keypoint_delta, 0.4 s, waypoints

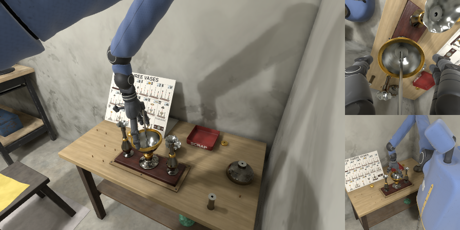R -157 553 715, 14 99 0, 4 -1 100, 152, tips 0 -88 176, 15 87 178, -15 86 178. Base. Camera 1493, -1 54 84, 100 2 0

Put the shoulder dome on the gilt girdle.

R495486501500497515500501481t500511500i500489500m500491499 B500500500
